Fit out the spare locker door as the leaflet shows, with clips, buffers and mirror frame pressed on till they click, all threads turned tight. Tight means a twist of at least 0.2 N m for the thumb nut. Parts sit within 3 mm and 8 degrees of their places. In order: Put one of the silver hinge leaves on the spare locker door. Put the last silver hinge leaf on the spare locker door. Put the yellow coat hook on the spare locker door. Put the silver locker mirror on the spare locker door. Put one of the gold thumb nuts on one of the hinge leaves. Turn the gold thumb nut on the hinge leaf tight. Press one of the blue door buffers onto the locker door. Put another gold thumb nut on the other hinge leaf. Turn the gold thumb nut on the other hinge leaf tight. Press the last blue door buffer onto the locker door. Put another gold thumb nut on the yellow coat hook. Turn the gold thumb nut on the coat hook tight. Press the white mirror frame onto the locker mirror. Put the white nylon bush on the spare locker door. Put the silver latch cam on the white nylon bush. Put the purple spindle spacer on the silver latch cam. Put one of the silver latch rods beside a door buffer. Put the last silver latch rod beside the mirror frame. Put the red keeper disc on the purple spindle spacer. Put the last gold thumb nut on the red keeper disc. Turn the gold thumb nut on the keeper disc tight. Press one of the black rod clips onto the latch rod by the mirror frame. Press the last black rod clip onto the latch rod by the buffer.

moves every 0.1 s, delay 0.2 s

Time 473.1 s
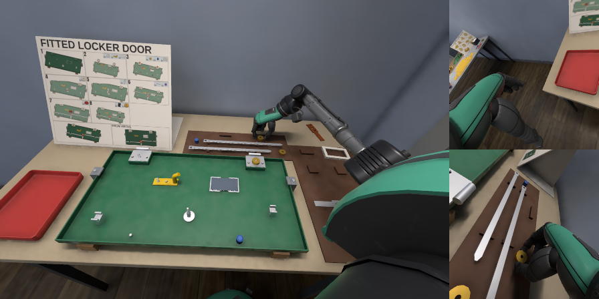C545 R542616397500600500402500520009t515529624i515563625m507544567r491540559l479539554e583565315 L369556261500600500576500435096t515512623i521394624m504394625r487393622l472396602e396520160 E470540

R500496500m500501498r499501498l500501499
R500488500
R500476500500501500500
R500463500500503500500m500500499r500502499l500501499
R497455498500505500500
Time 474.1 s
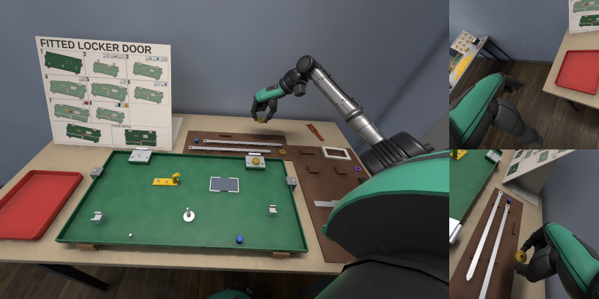C545 R536591395500600501404500529010t515529624i515563625m507545563r490543556l478541551e588560314 L369556261500600500576500435096t515512623i521394624m504394625r487393622l472396602e396520160 E470540

R452499481500507501500
R452500481500507501500
R452500482500507500500
R451500481500506500500
R451499481500506501500
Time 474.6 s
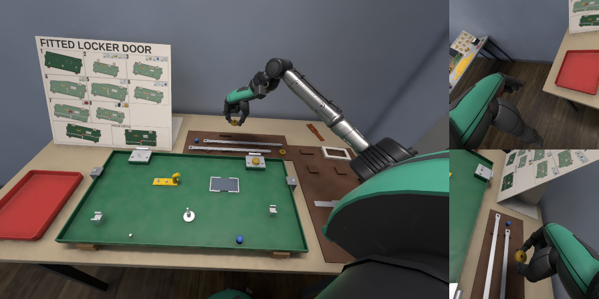C545 R511590385500600500409500542010t515529624i515563625m507545563r490543556l478541551e585563314 L369556261500600500576500435096t515512623i521394624m504394625r487393622l472396602e396520160 E470540

R452500481500507501500
R452499481500507500500
R452499481500507500500
R452500482500507500500
R452500482500507500500
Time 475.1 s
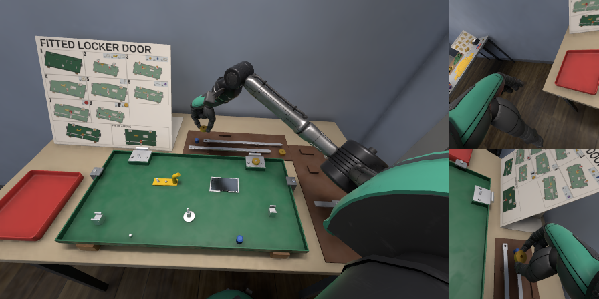C545 R484590375500600499415500553010t515529624i515563625m507545563r490543556l478541551e572569318 L369556261500600500576500435096t515512623i521394624m504394625r487393622l472396602e396520160 E470540

R451499481501506500500
R451499481501506500500
R452500481500507500500
R452500481500507501500
R454503482500506501500e463498498
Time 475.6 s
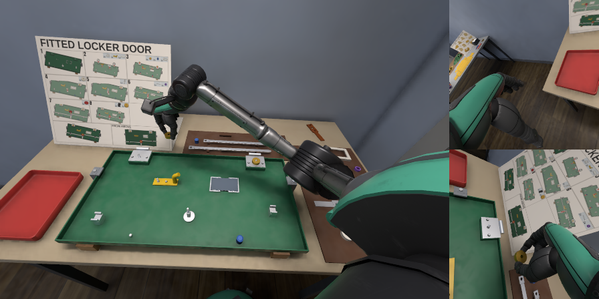C545 R458590365500600499423501563010t515529624i515563625m507545563r490543556l478541551e552572320 L369556261500600500576500435096t515512623i521394624m504394625r487393622l472396602e396520160 E470540

R458508484500506500500
R469515488501505500500
R484519493501504500500
R496517498
R500508500
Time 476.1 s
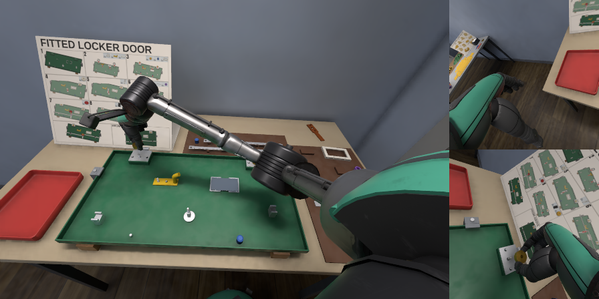C545 R437595357500600499430501571010t515529624i515563625m507545563r490543556l478541551e533572318 L369556261500600500576500435096t515512623i521394624m504394625r487393622l472396602e396520160 E470540

R501502500500500501500
hold
hold
R500502500
R500505500499500501500
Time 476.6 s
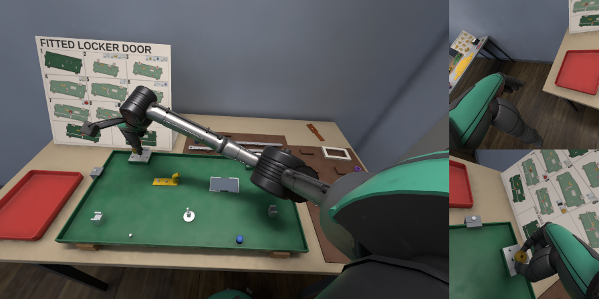C545 R436598356499600499431500572010t515529624i515563625m507545563r490543556l478541551e533573317 L369556261500600500576500435096t515512623i521394624m504394625r487393622l472396602e396520160 E470540

R500505500
R500503500
R500503500
R500503499
R500502500
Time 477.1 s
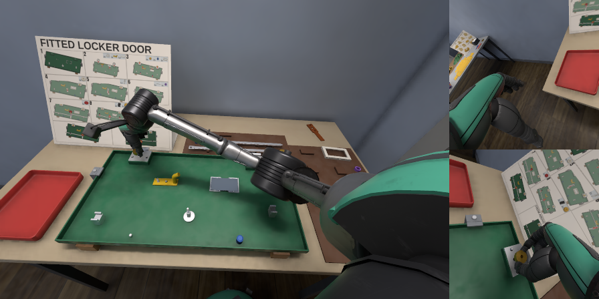C545 R436600356499600498431500572010t515529624i515563625m507545563r490543556l478541551e533574316 L369556261500600500576500435096t515512623i521394624m504394625r487393622l472396602e396520160 E470540

R500500500
hold
hold
R500502500
R500504500
R500506500
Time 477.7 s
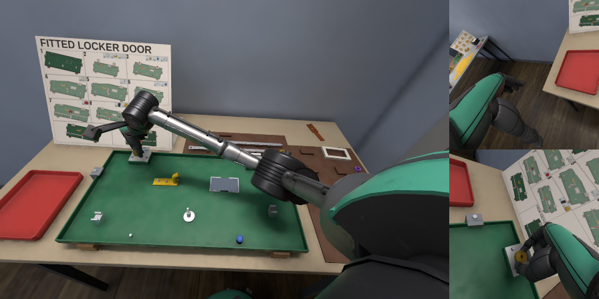C545 R436601356499600498431500572010t515529624i515563625m507545563r490543556l478541551e533574316 L369556261500600500576500435096t515512623i521394624m504394625r487393622l472396602e396520160 E470540

R500505500
hold
hold
hold
Rt501506499i501495499
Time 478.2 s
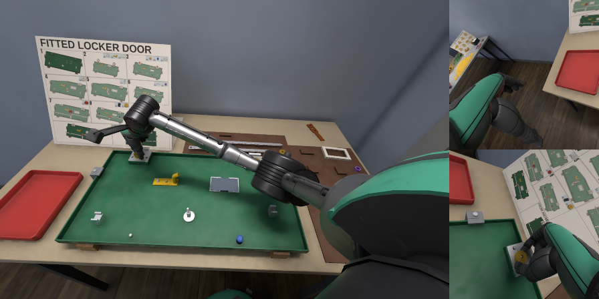C545 R436603356499600498431500572011t515529624i515564625m507545563r490543556l478541551e533575316 L369556261500600500576500435096t515512623i521394624m504394625r487393622l472396602e396520160 E470540

Rt500499500i500499500
Ri500501500
Rt500499500i500501500
Rt500498500i500502500
Rt500497500i500503500
Rt500495500i500506500m500499504r500500503l500500502
Rm500499506r500499504l500499503
Rm500500506r500498507l501498506
R501500500i500502500m499500506
R500500500502500501500i500501500m499500505r500501503l500500503
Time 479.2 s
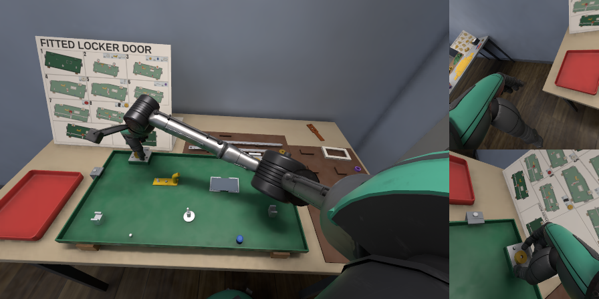C545 R436603356499600498431500572020t514522624i515571625m507544567r490542559l478541554e533575316 L369556261500600500576500435096t515512623i521394624m504394625r487393622l472396602e396520160 E470540

R499498500505500504500m500500502r500500502l500500502
R499497500507500505500m500500502r500500502l500500502
R499497500508500506500
R495498501506500505500r500499501
R490500501m500500501r500499501
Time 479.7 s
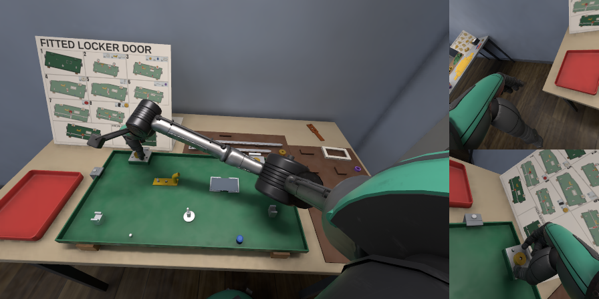C545 R435602357493600506431491572021t514522624i515573625m506544573r490541565l478540559e535577315 L369556261500600500576500435096t515512623i521394624m504394625r487393622l472396602e396520160 E470540

R486500502t501500500
R487500504t502503500
R489500506t503507500
R493500510t501510499
R497500512t499511499
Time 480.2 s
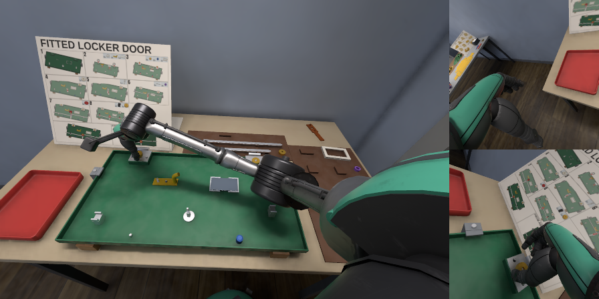C545 R430602358490599510432486572029t516514625i515573625m506543574r490540566l478540559e533577314 L369556261500600500576500435096t515512623i521394624m504394625r487393622l472396602e396520160 E470540

R502500513501501500500t497510498
R507499512t494508499
R512500510t492503499
R514501505t492499500
R513501500t493494501
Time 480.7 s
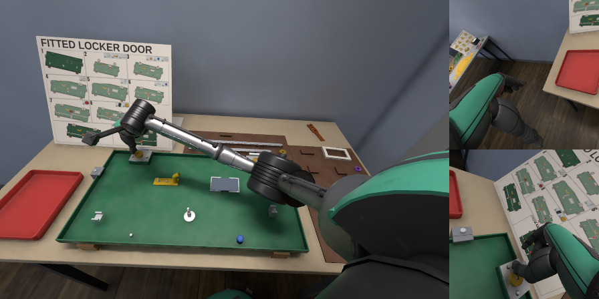C545 R430602363490599510432485572014t519529623i515573625m506543574r490540566l478540559e531575315 L369556261500600500576500435096t515512623i521394624m504394625r487393622l472396602e396520160 E470540

R511501495t495491502
R508501491t497488502
R504501488t500487502
R499501487t502487502e503501500
R494501488t505490501
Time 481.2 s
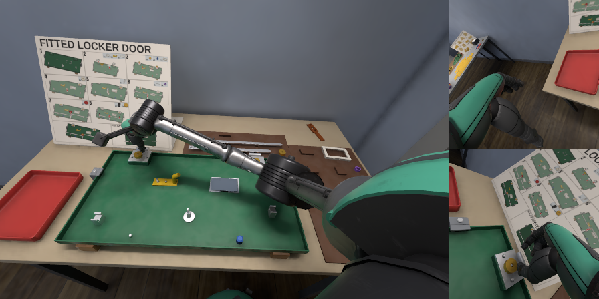C545 R434602362490599511432485572015t509528623i515573625m506543574r490540566l478540559e536577315 L369556261500600500576500435096t515512623i521394624m504394625r487393622l472396602e396520160 E470540

R491500491t508495501
R489500496t508500500
R489500501t506503500
R490500505t503506500
R494500509t501507500
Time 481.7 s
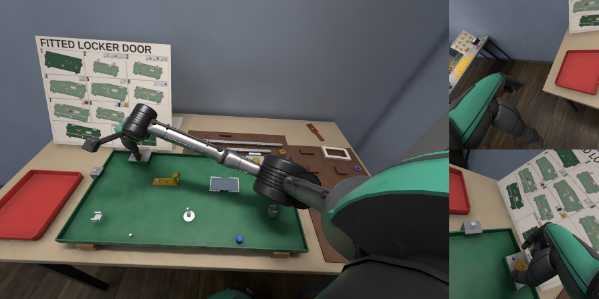C545 R431602358490599510432485572029t516514625i515573625m506543574r490540566l478540559e534577315 L369556261500600500576500435096t515512623i521394624m504394625r487393622l472396602e396520160 E470540

R498500511t499508499
R502499512t497507499
R507499512t494507499
R512500510t491506499
R514501506t489502500
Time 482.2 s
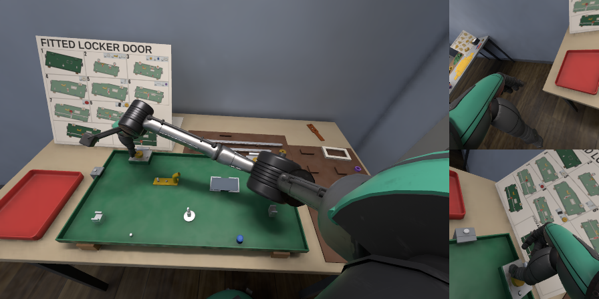C545 R429602362490599510432485572022t523521624i515573625m506543574r490540566l478540559e531575315 L369556261500600500576500435096t515512623i521394624m504394625r487393622l472396602e396520160 E470540

R514501500t489496501
R513501495t492492501
R509501490t494488502
R504501488t498487502
R499501487t502488502
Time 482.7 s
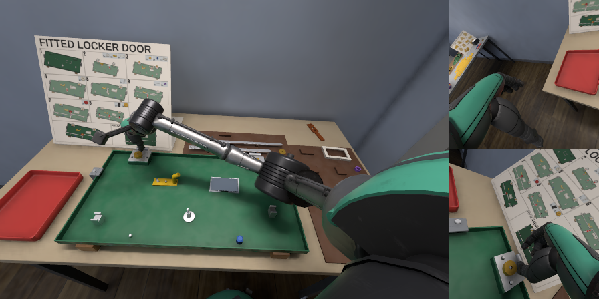C545 R434601362490599511432485572013t510530623i515573625m506543574r490540566l478540559e535576315 L369556261500600500576500435096t515512623i521394624m504394625r487393622l472396602e396520160 E470540

R497501490t505490501
R497500494t507495501
R499500498t506499500
Rt505502500
Rt505504500
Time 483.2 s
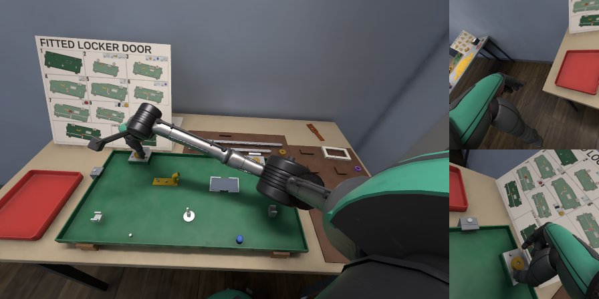C545 R434602358490599511432485572028t512515625i515573625m506543574r490540566l478540559e536577315 L369556261500600500576500435096t515512623i521394624m504394625r487393622l472396602e396520160 E470540

R498500499t503505500
R493500497t502506499
R490499498t501506499
R489499502t500507499
R490500506t500508499
